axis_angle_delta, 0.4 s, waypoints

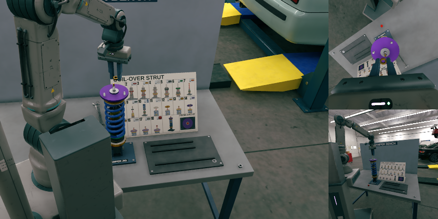R 228 -319 423, 0 -1 -100, 78 63 -1, 19. Base. Camera -647 177 1053, 60 -51 -62, -61 -79 6

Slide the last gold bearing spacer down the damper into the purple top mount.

position: 0.2 0.9 -1.0; rotation: 1.00 0.03 0.09 0.5; gripper: 1.3
base: 0.0 0.0 0.0
